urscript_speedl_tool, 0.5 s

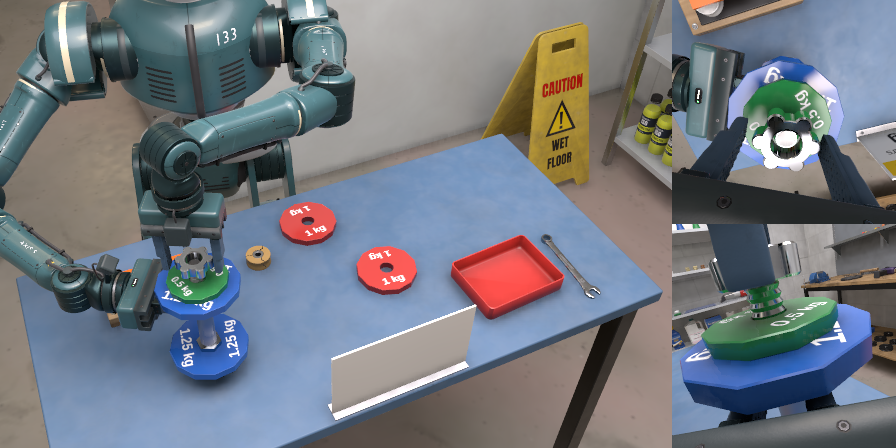R -204 888 761, 100 0 -10, -10 -2 -100, 27. L -212 807 762, 1 100 1, 100 -1 -7, 68. Base. Camera 1056, 0 69 72, 100 0 0

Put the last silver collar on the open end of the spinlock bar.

speedl(in_tool([0.000, 0.000, 0.000, 0.00, 0.00, 0.00]), a=5) # right
rq_move(237) # right
speedl(in_tool([0.000, 0.000, 0.001, 0.00, 0.00, -2.07]), a=5) # left
rq_move(98) # left
set_base([0.000, 0.000, 0.000])
